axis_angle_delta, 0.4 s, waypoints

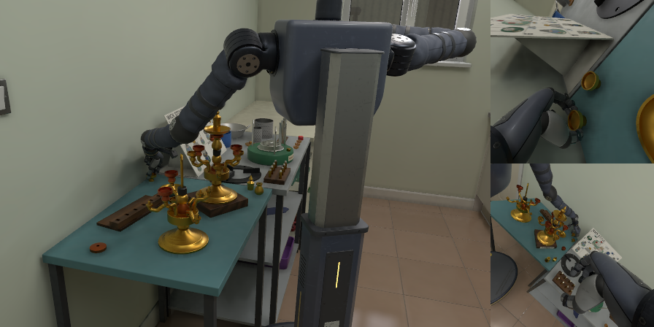R 373 -177 429, 0 0 -100, 28 96 0, 25, tips 15 19 124, 15 74 125, 6 44 74, -10 40 66, -21 40 59. L 612 495 30, 15 31 -94, -91 42 0, 35, tips 15 -21 125, 24 -70 126, 6 -70 126, -10 -40 60, -21 -40 54. Base. Camera -1056 475 656, 92 -21 -33, -22 -98 3

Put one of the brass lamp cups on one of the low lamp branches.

right position: 0.0 0.0 0.0; gripper: 2.4; thumb: 0.0 0.0 0.0; index: 0.0 0.0 0.0; middle: 0.0 0.0 -0.1; ring: 0.0 0.0 0.0; little: 0.0 0.0 0.0
left position: -0.4 0.2 3.5; rotation: 0.04 0.02 -1.00 1.0; gripper: 2.0; thumb: 0.1 -1.6 -0.3; index: -0.1 0.9 -0.2; middle: 0.0 0.7 -0.2; ring: -0.1 -0.1 -0.3; little: 0.0 -0.1 -0.3
